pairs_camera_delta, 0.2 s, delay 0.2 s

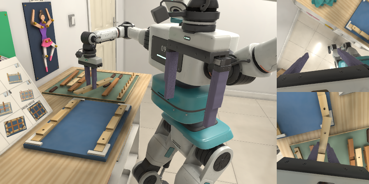R -257 -34 1177, -4 91 42, -84 -26 48, 31. L 110 31 485, -3 91 41, -46 -38 80, 128. Base. Camera 537, 3 -91 -41

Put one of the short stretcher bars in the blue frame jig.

R: position x=+4 y=+43 z=-94 rotation rx=-0.7 ry=+14.9 rz=+6.6 grip=-10 | L: position x=+0 y=+0 z=+0 rotation rx=+0.0 ry=+0.0 rz=+0.0
